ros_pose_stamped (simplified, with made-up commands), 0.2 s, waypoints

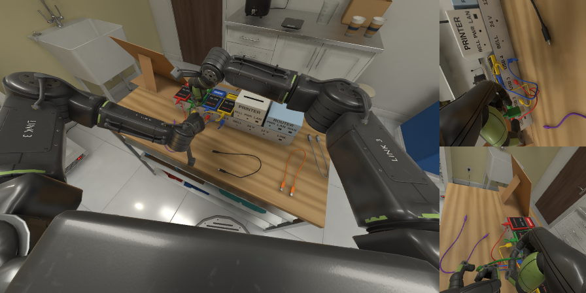R 539 164 206, -10 16 -98, 85 53 0, 0, tips 18 38 106, 19 51 108, 7 46 62, -10 44 55, -22 42 50. L 506 198 111, 57 62 -54, -65 74 18, 16, tips 18 -25 106, 17 -69 108, 6 -44 74, -10 -40 66, -22 -39 60. Base. Head 7 57. Camera 94 10 602, 54 7 -84, 12 -99 0
right_pose: {position: {x: 0.5395, y: 0.1636, z: 0.2061}, orientation: {x: -0.484, y: -0.870, z: -0.045, w: 0.082}}
right_gripper: {position: 0.0000}
right_thumb: {thumb_x: 0.0183, thumb_y: 0.0383, thumb_z: 0.1060}
right_index: {index_x: 0.0193, index_y: 0.0505, index_z: 0.1077}
right_middle: {middle_x: 0.0067, middle_y: 0.0455, middle_z: 0.0625}
right_ring: {ring_x: -0.0102, ring_y: 0.0436, ring_z: 0.0554}
right_little: {little_x: -0.0223, little_y: 0.0421, little_z: 0.0505}
left_pose: {position: {x: 0.5063, y: 0.1980, z: 0.1111}, orientation: {x: -0.268, y: 0.836, z: 0.239, w: 0.414}}
left_gripper: {position: 0.0164}
left_thumb: {thumb_x: 0.0176, thumb_y: -0.0250, thumb_z: 0.1065}
left_index: {index_x: 0.0173, index_y: -0.0689, index_z: 0.1077}
left_middle: {middle_x: 0.0062, middle_y: -0.0439, middle_z: 0.0742}
left_ring: {ring_x: -0.0101, ring_y: -0.0404, ring_z: 0.0659}
left_little: {little_x: -0.0216, little_y: -0.0387, little_z: 0.0598}
base: {forward: 0.0000, left: 0.0000, turn_left: 0.000}
head: {pan: 0.122, tilt: 0.991}

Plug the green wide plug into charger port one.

right_pose: {position: {x: 0.5397, y: 0.1636, z: 0.2060}, orientation: {x: -0.484, y: -0.870, z: -0.045, w: 0.082}}
right_thumb: {thumb_x: 0.0189, thumb_y: 0.0478, thumb_z: 0.1012}
right_index: {index_x: 0.0215, index_y: 0.0411, index_z: 0.1018}
right_middle: {middle_x: 0.0066, middle_y: 0.0456, middle_z: 0.0619}
right_ring: {ring_x: -0.0103, ring_y: 0.0437, ring_z: 0.0550}
right_little: {little_x: -0.0219, little_y: 0.0422, little_z: 0.0505}
left_pose: {position: {x: 0.5076, y: 0.1997, z: 0.1106}, orientation: {x: -0.268, y: 0.836, z: 0.238, w: 0.415}}
left_gripper: {position: 0.0165}
left_thumb: {thumb_x: 0.0175, thumb_y: -0.0248, thumb_z: 0.1065}
left_index: {index_x: 0.0174, index_y: -0.0689, index_z: 0.1077}
left_middle: {middle_x: 0.0060, middle_y: -0.0443, middle_z: 0.0735}
left_ring: {ring_x: -0.0102, ring_y: -0.0404, ring_z: 0.0661}
left_little: {little_x: -0.0210, little_y: -0.0387, little_z: 0.0591}
base: {forward: 0.0000, left: -0.0001, turn_left: 0.000}
